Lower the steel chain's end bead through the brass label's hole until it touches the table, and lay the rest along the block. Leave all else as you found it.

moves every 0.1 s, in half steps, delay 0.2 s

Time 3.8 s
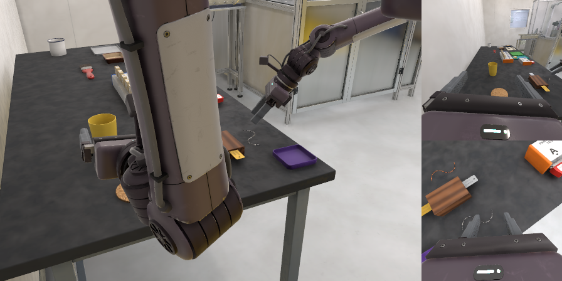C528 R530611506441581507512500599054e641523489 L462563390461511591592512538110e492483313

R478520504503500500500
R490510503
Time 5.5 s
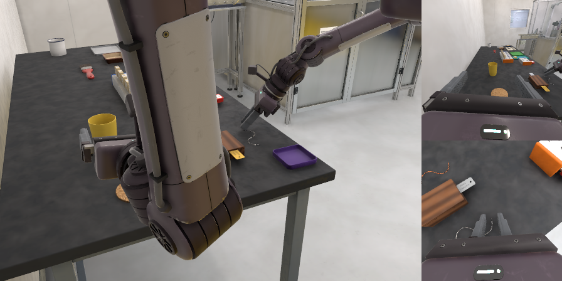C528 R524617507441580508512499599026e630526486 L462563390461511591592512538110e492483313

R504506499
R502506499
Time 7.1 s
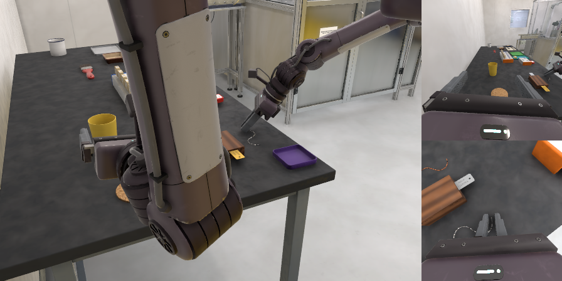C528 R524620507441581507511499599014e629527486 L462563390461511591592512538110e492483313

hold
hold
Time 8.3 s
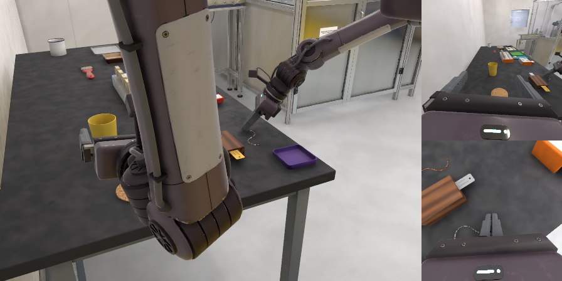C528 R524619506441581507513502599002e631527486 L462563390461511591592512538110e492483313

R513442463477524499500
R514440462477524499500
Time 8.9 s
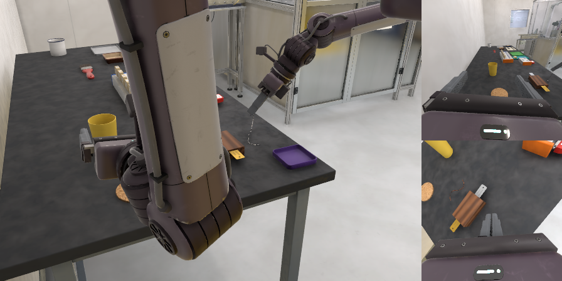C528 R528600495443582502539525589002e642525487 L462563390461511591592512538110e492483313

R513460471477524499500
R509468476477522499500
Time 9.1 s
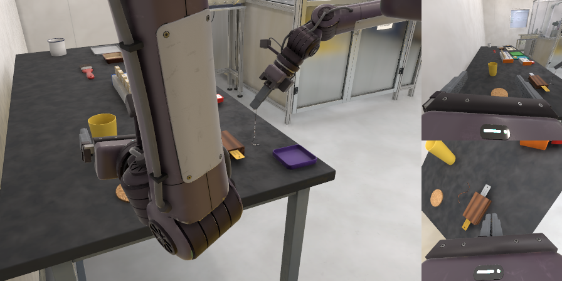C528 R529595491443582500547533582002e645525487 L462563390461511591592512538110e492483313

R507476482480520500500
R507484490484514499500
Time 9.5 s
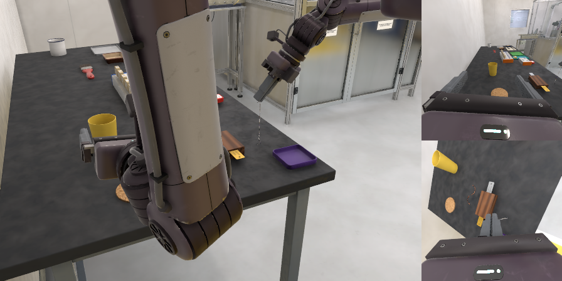C528 R531587486443582496560545566002e647526485 L462563390461511591592512538110e492483313

hold
hold
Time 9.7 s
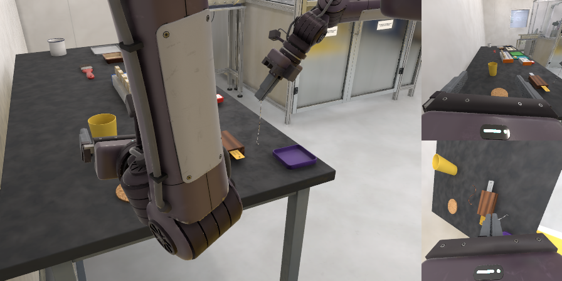C528 R532587486443582495563547562002e647526485 L462563390461511591592512538110e492483313

hold
hold
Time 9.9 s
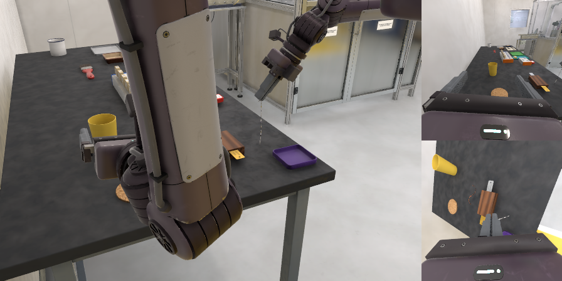C528 R532587486443582495563547562002e647526485 L462563390461511591592512538110e492483313

hold
hold
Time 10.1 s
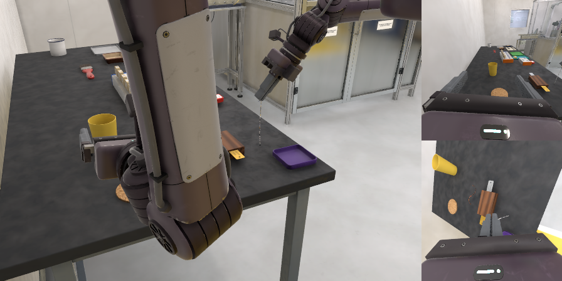C528 R532587486443582495563547562002e647526485 L462563390461511591592512538110e492483313

R502498499
R502496499501498502500
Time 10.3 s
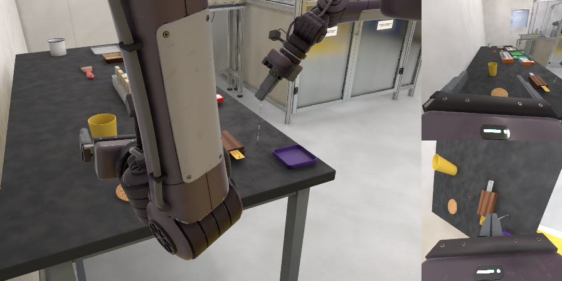C528 R532587486443582495563547562002e647526485 L462563390461511591592512538110e492483313

hold
R504496499
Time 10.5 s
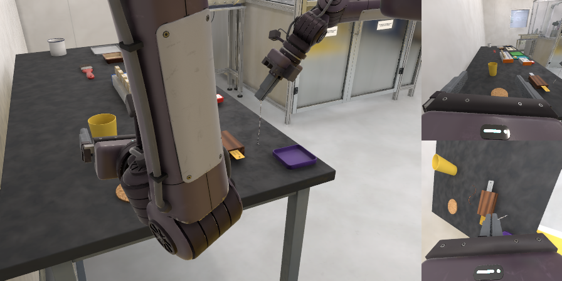C528 R532587486443582495563547562002e647526485 L462563390461511591592512538110e492483313

hold
R503496500
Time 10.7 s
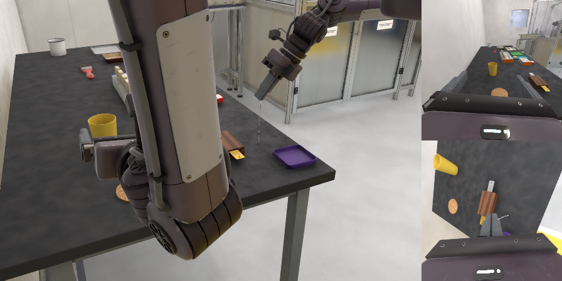C528 R531586485443582495562547563002e647526485 L462563390461511591592512538110e492483313

hold
R503496500
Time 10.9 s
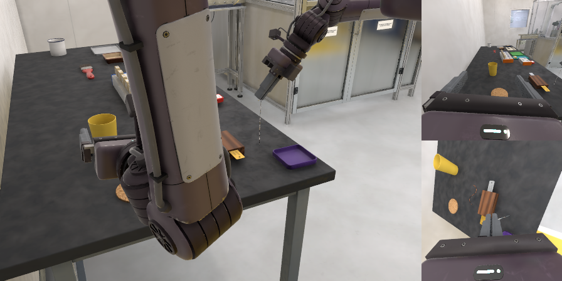C528 R532586485443582495562547563002e647526485 L462563390461511591592512538110e492483313

R503496498
R502494499
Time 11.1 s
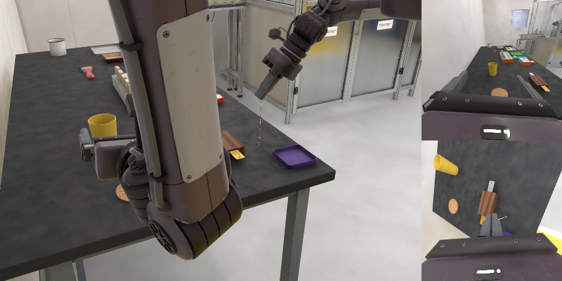C528 R532586485443582495562547563002e647526485 L462563390461511591592512538110e492483313

R500490497
R500486493
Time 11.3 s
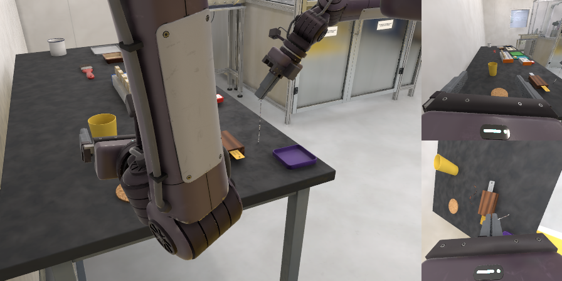C528 R532585485443582495562547563002e647526485 L462563390461511591592512538110e492483313

R498482487
R493478480
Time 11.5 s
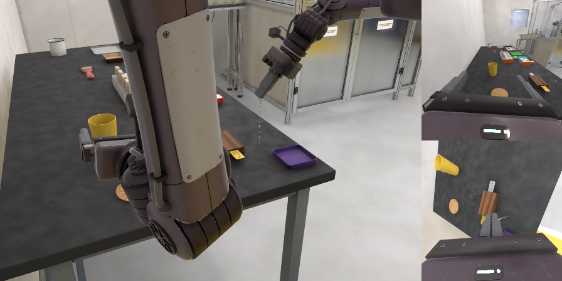C528 R531584485443582495562547563002e647526486 L462563390461511591592512538110e492483313

R486474471
R479474461
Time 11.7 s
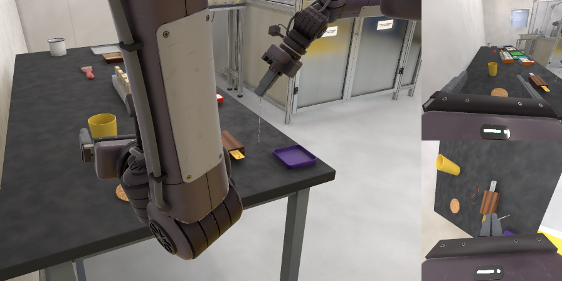C528 R531583484443582495562547563002e647526486 L462563390461511591592512538110e492483313

R473478453
R471484447
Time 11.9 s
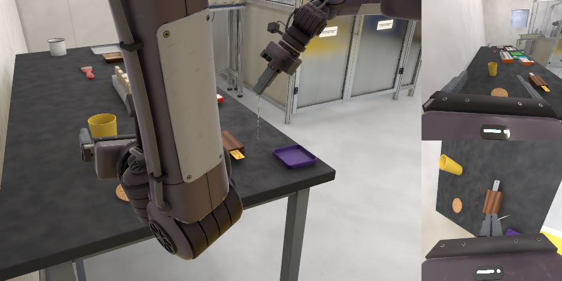C528 R529580481443582495562547563002e645526486 L462563390461511591592512538110e492483313

R471488444
R471492444
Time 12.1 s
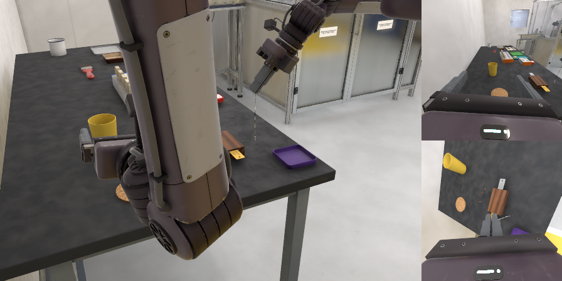C528 R526578476443582495562547563002e641527485 L462563390461511591592512538110e492483313

R473496450
R478500457e469516481
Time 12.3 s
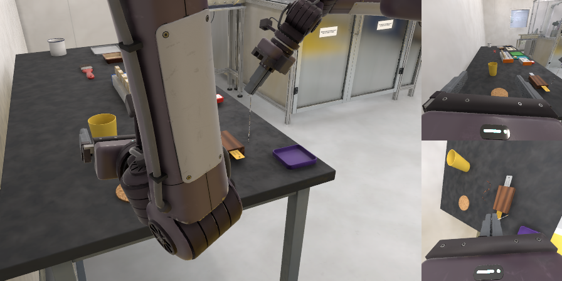C528 R522577470443582495562547563002e637529484 L462563390461511591592512538110e492483313

R485502469
R491502477
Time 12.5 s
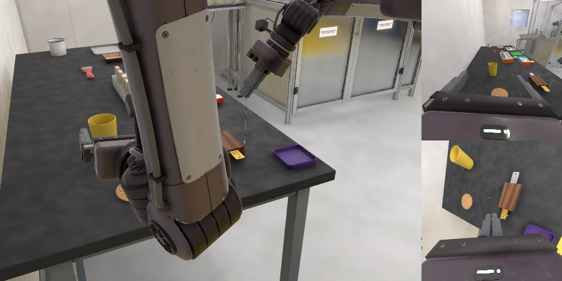C528 R519576464443582495562547563002e633530482 L462563390461511591592512538110e492483313

R495502486
R498502491
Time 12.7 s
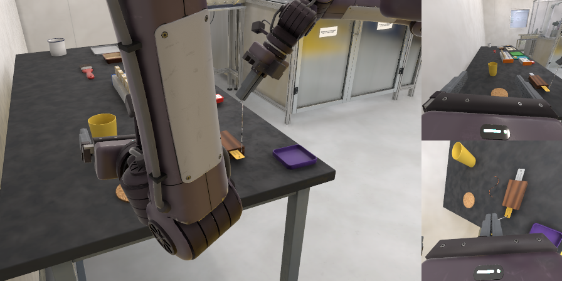C528 R517577460443582495562547563002e631532481 L462563390461511591592512538110e492483313

hold
R503500498
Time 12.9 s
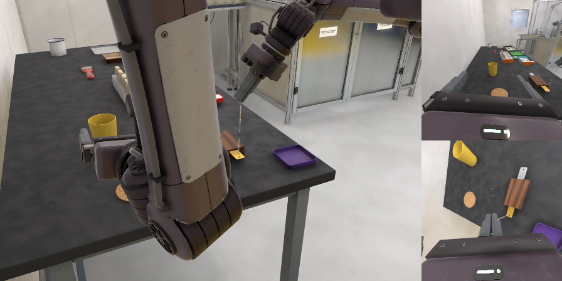C528 R516577459443582495562547563002e630532480 L462563390461511591592512538110e492483313

hold
hold
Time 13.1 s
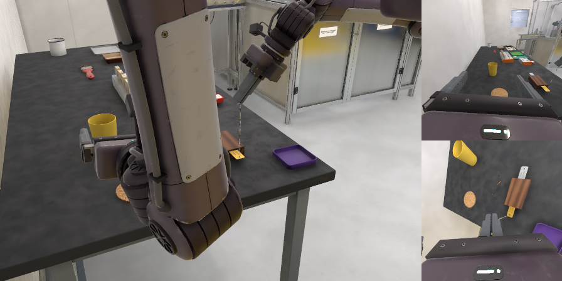C528 R515577458443582495562547563002e630532480 L462563390461511591592512538110e492483313

hold
hold
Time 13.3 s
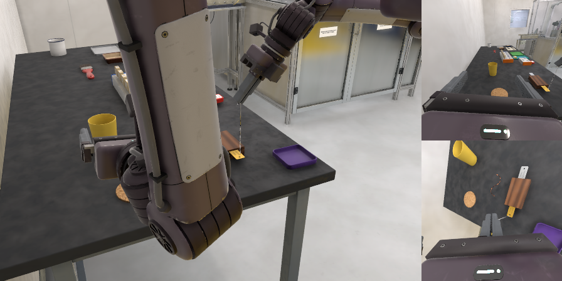C528 R515577458443582495562547563002e630532480 L462563390461511591592512538110e492483313

hold
hold
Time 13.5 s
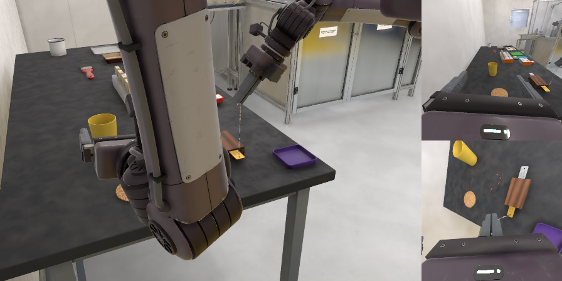C528 R515577458443582495562547563002e630532480 L462563390461511591592512538110e492483313

hold
hold
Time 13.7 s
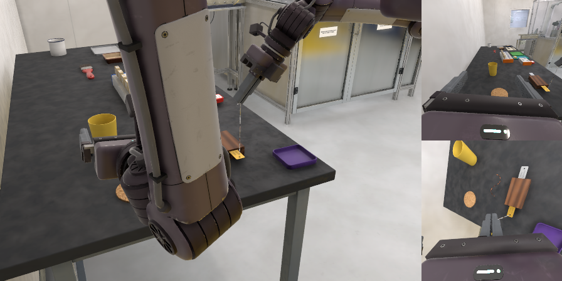C528 R515577458443582495562547563002e630532480 L462563390461511591592512538110e492483313

hold
hold
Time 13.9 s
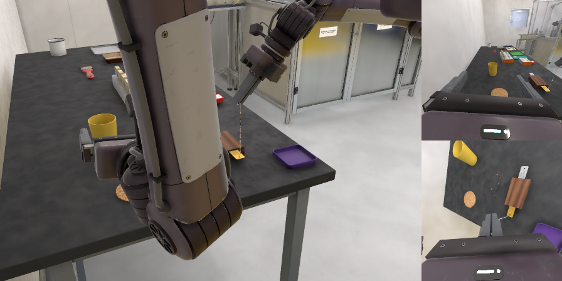C528 R515577458443582495562547563002e630532480 L462563390461511591592512538110e492483313

hold
hold
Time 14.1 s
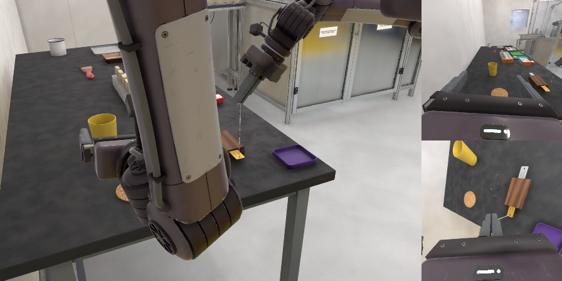C528 R515577458443582495562547563002e630532480 L462563390461511591592512538110e492483313

hold
R503500500
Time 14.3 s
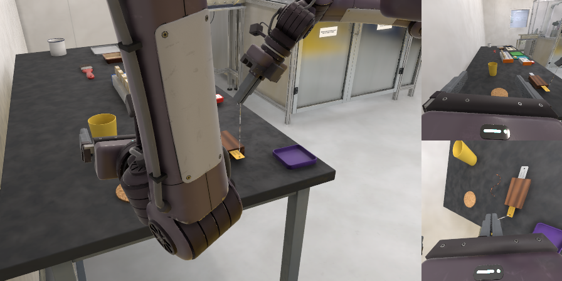C528 R515577458443582495562547563002e630532480 L462563390461511591592512538110e492483313

R501502502
hold
R503500500
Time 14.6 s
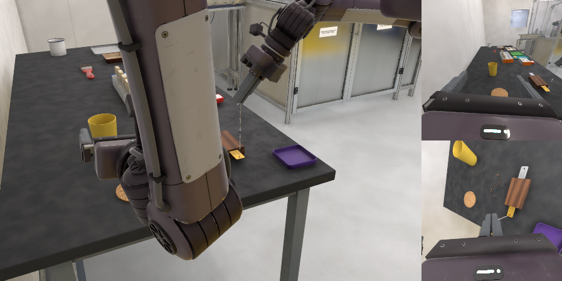C528 R515577458443582495562547563002e630532480 L462563390461511591592512538110e492483313

R503500500
hold
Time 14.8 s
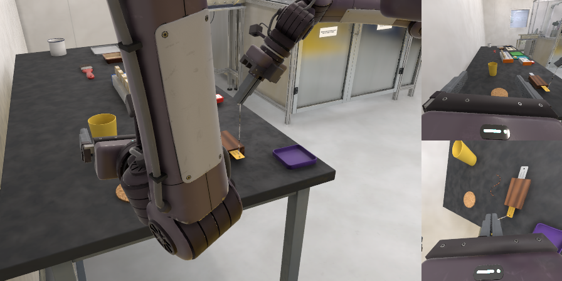C528 R515578459443582495562547563002e630532480 L462563390461511591592512538110e492483313

hold
hold
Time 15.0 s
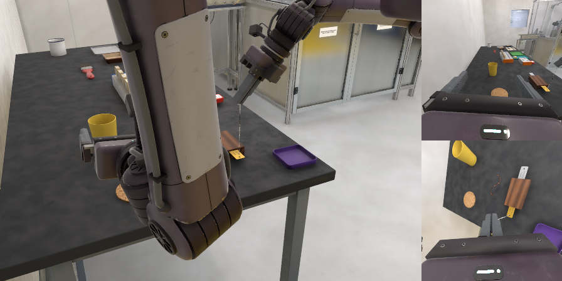C528 R515578459443582495562547563002e630532480 L462563390461511591592512538110e492483313

hold
hold
hold
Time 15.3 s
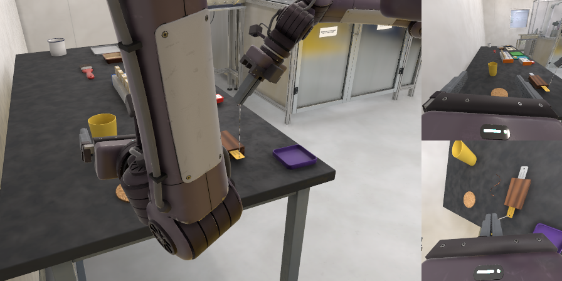C528 R515578459443582495562547563002e630532480 L462563390461511591592512538110e492483313

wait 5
R504510499
R504520499
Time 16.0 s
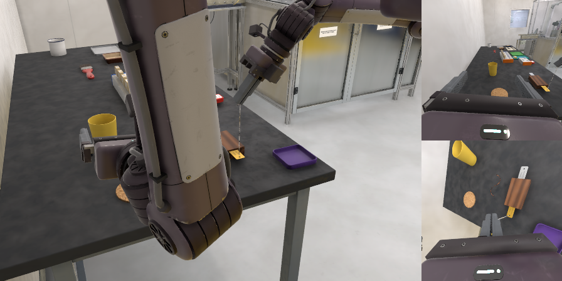C528 R515578459443582495562547563002e630532480 L462563390461511591592512538110e492483313

R504522499
R503518500
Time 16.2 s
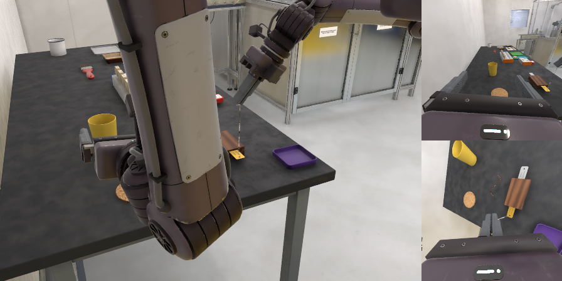C528 R515579459443582495562547563002e630532480 L462563390461511591592512538110e492483313

R503510500
hold
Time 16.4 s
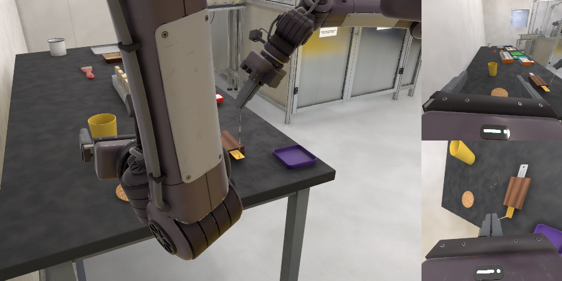C528 R515581458443582495562547563002e631533479 L462563390461511591592512538110e492483313

hold
hold
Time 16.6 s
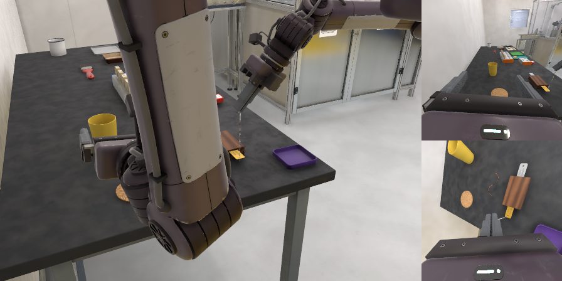C528 R515583459443582495562547563002e631533479 L462563390461511591592512538110e492483313

hold
hold
R504500499
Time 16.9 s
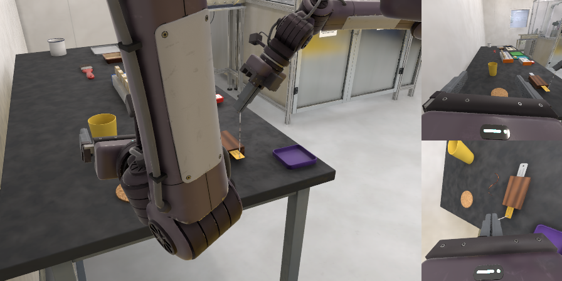C528 R515583459443582495562547563002e631533479 L462563390461511591592512538110e492483313

R502506499
R502512499
R502516499
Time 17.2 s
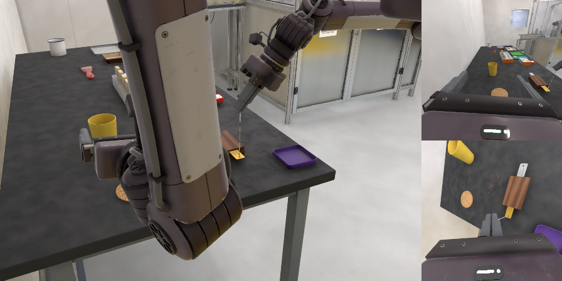C528 R516583459443582495562547563002e631533479 L462563390461511591592512538110e492483313

R504518502502500499500
R498518514506500498500
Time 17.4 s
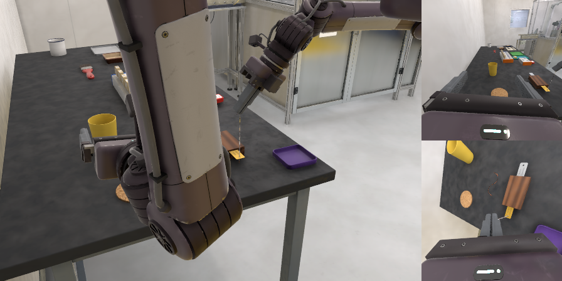C528 R515584458443582495562547563002e631533479 L462563390461511591592512538110e492483313

R490520527513500498500
R486526535519500496500
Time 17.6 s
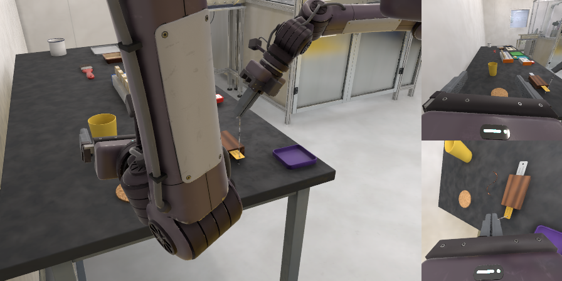C528 R515587459443582495562546563002e631533479 L462563390461511591592512538110e492483313

R484534542521500495500
R483538545522500496500
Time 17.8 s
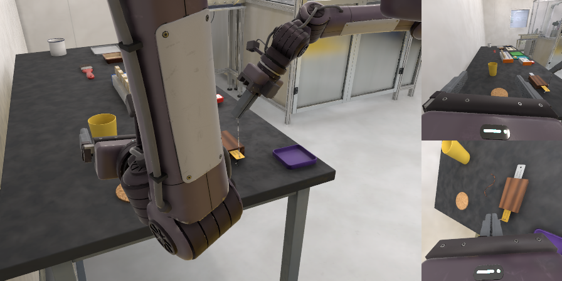C528 R514589462444583499563543565002e629533479 L462563390461511591592512538110e492483313

R483540545524500495500
R485540543524500495500
